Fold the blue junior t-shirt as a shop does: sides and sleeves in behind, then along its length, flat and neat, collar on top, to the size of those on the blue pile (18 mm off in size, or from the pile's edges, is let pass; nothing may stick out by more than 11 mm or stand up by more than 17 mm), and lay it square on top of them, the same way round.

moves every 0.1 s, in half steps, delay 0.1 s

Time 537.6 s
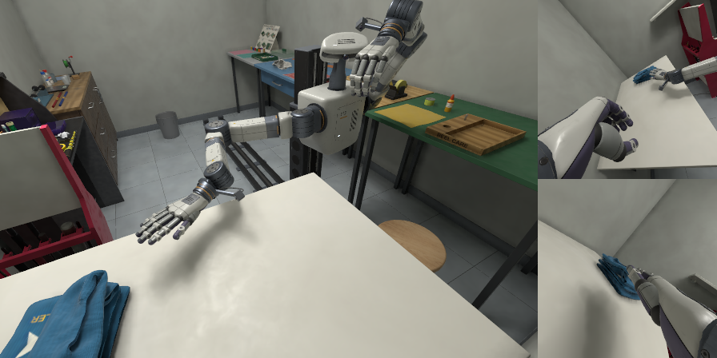C535 R429633361465579450459439432030t556604574i527644597m504653602r482645597l460623585e440613484 L554556421483597481568525569022t515472624i521434625m504435625r487433621l472432609e620541512

R493516488
R490514487503500498500
R492514486
R489514485503500498500
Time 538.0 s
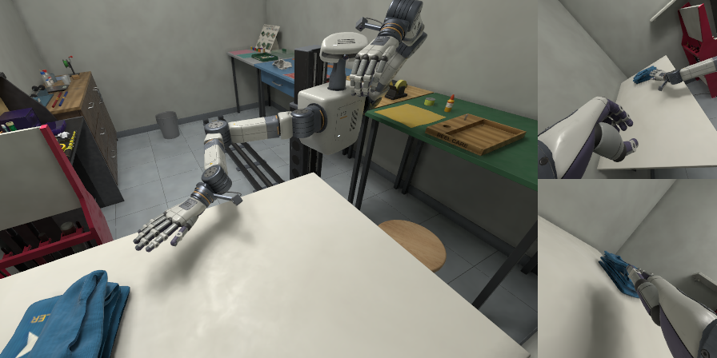C535 R428636358466580451458441431030t556604574i527644597m504653602r482645597l460623585e440613482 L554556421483597481568525569022t515472624i521434625m504435625r487433621l472432609e620541512

R489514485
R489514485503502498500
R491514484
R490512483503500498500
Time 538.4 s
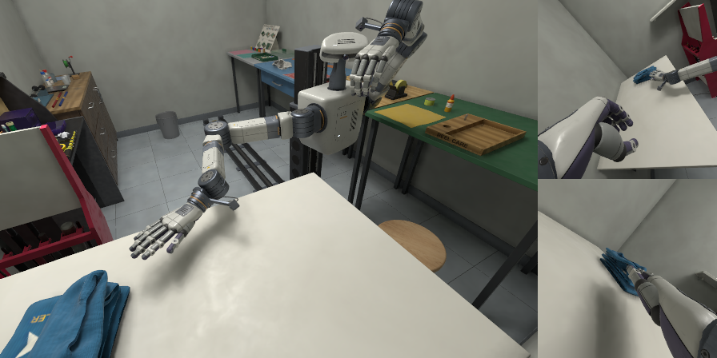C535 R426639356467582453457442430030t556604574i527644597m504653602r482645597l460623585e440613479 L554556421483597481568525569022t515472624i521434625m504435625r487433621l472432609e620541512

R488510482
R488508482502500499500
R488508482502500499500
R487508480
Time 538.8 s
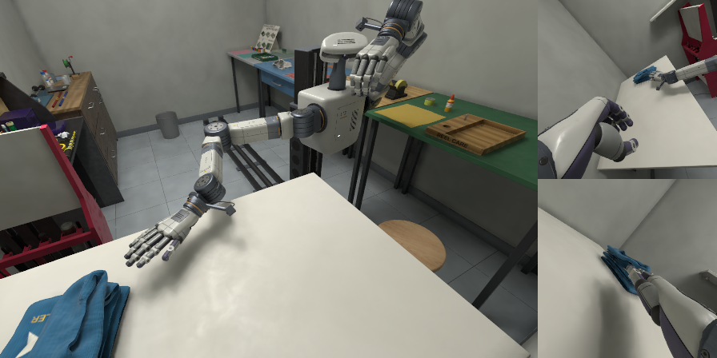C535 R424641352468583454457444430030t556604574i527644597m504653602r482645597l460623585e441612475 L554556421483597481568525569022t515472624i521434625m504435625r487433621l472432609e620541512

R486506478502500499500
R486504478502500499500
R484504479
R486502478502500499500
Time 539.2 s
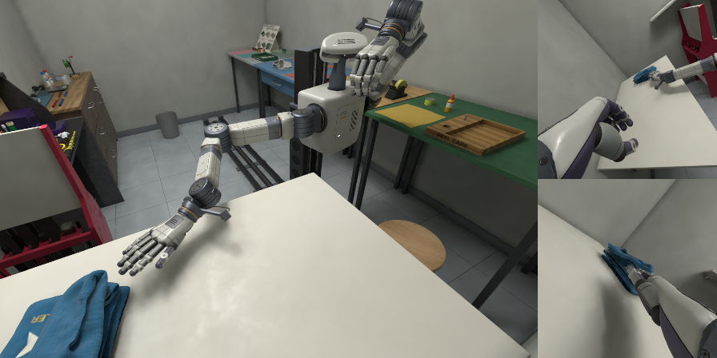C535 R421642348468584455456445429030t556604574i527644597m504653602r482645597l460623585e442612471 L554556421483597481568525569022t515472624i521434625m504435625r487433621l472432609e620541512

R486502478
R486500478
R486498478
R484498479
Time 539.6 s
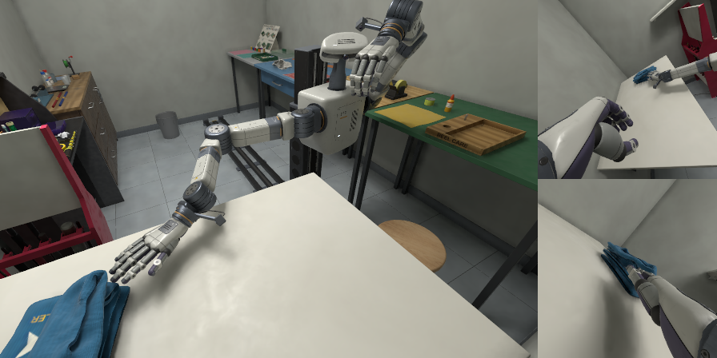C535 R418642344469584456456446428030t556604574i527644597m504653602r482645597l460623585e443611467 L554556421483597481568525569022t515472624i521434625m504435625r487433621l472432609e620541512

R487496480
R485494481
R487492480
R488492482
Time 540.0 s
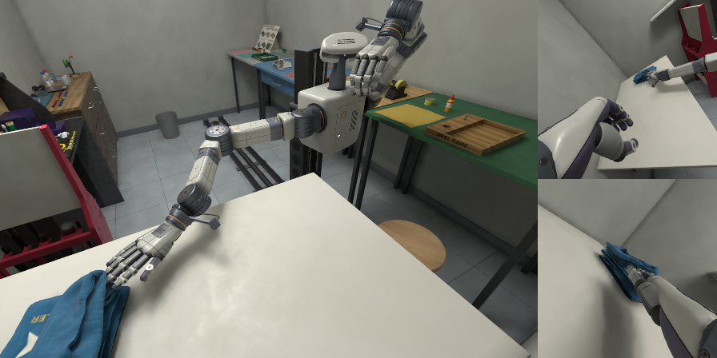C535 R415642340469584456456446428030t556604574i527644597m504653602r482645597l460623585e444610463 L554556421483597481568525569022t515472624i521434625m504435625r487433621l472432609e620541512

R489490484
R489488484
R489488484
R489490484
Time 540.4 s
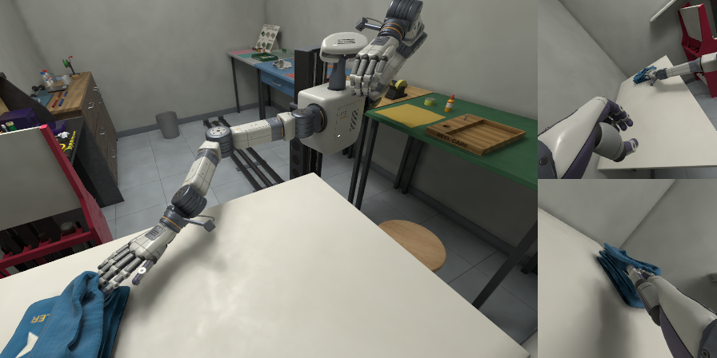C535 R413639337468584456456446428030t556604574i527644597m504653602r482645597l460623585e446610459 L554556421483597481568525569022t515472624i521434625m504435625r487433621l472432609e620541512

R489492484
R487494484500502500500
R489494485
R491494484500502500500
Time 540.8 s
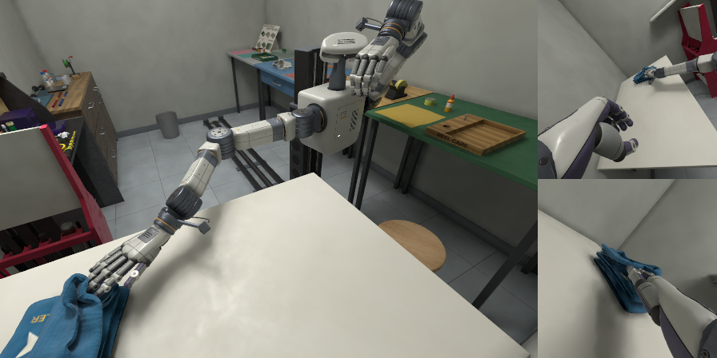C535 R411638334468584456456446428030t556604574i527644597m504653602r482645597l460623585e447609456 L554556421483597481568525569022t515472624i521434625m504435625r487433621l472432609e620541512

R490496487500502500500
hold
hold
R499500498
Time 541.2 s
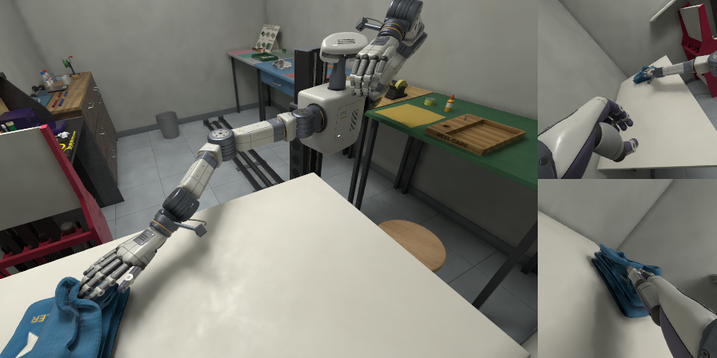C535 R409638332468584456455446429030t556604574i527644597m504653602r482645597l460623585e449609453 L554556421483597481568525569022t515472624i521434625m504435625r487433621l472432609e620541512

hold
hold
R500500500
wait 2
R499498503
hold
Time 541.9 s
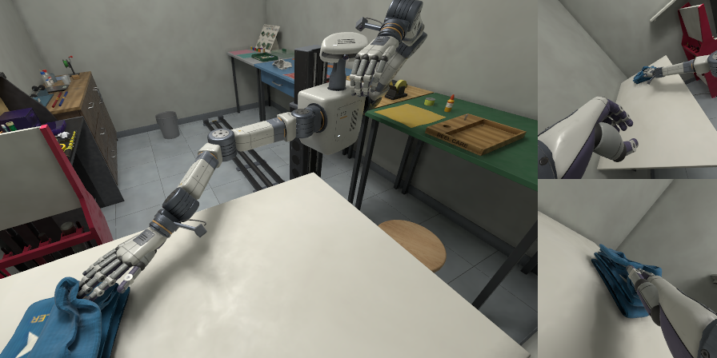C535 R409637332468584456455446429030t556604574i527644597m504653602r482645597l460623585e449609452 L554556421483597481568525569022t515472624i521434625m504435625r487433621l472432609e620541512

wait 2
R498502501
R495502503501502497500
R494504506
R494504506500502496500
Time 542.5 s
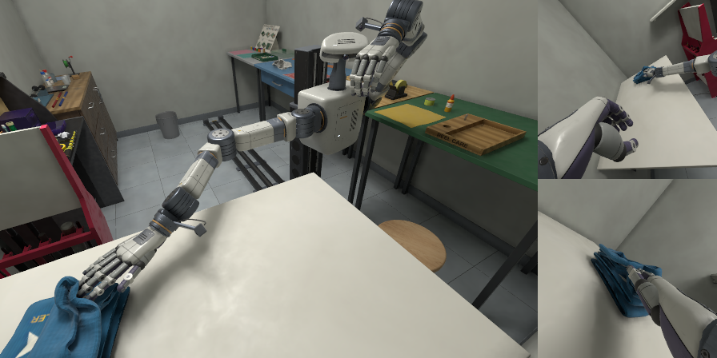C535 R409637333468584457455446429030t556604574i527644597m504653602r482645597l460623585e449609453 L554556421483597481568525569022t515472624i521434625m504435625r487433621l472432609e620541512

R492506507
R491504505500502496500
R490504506
R490504503502502495500
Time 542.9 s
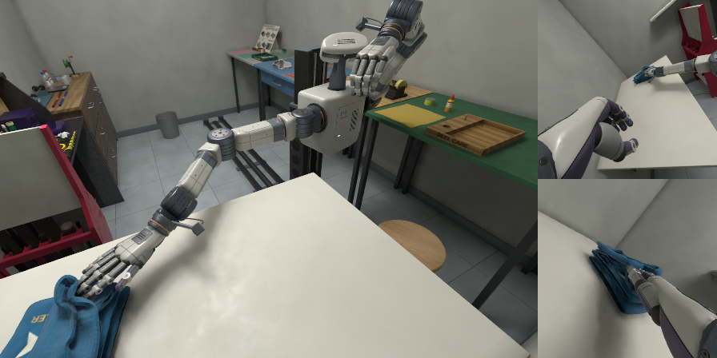C535 R408638334470585457453447430030t556604574i527644597m504653602r482645597l460623585e449609454 L554556421483597481568525569022t515472624i521434625m504435625r487433621l472432609e620541512

R489504504
R489504501500502496500
R488504502500502496500
R488506502500502496500
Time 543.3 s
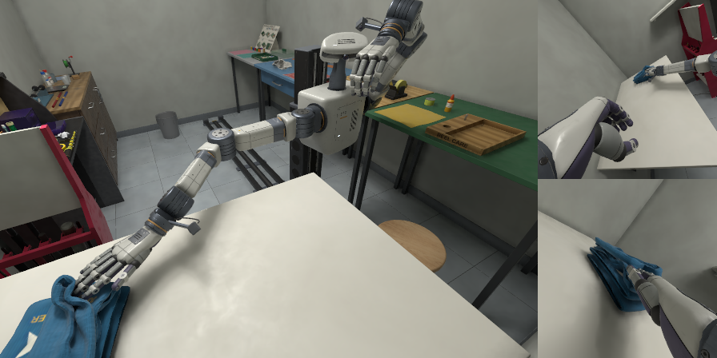C535 R406639334471586457450449430030t556604574i527644597m504653602r482645597l460623585e449609453 L554556421483597481568525569022t515472624i521434625m504435625r487433621l472432609e620541512

R488504502500502496500
R487504501
R487502501501502497500
R487502501501502497500
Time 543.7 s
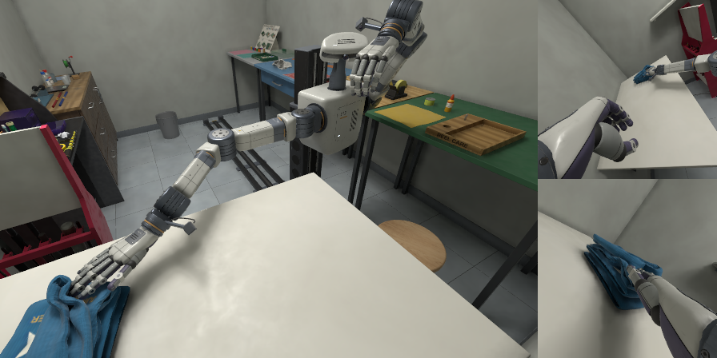C535 R404640335473587458448450431030t556604574i527644597m504653602r482645597l460623585e449609453 L554556421483597481568525569022t515472624i521434625m504435625r487433621l472432609e620541512

R488502500501504497500
R486502499
R487502498500504500500
R488500500500504500500
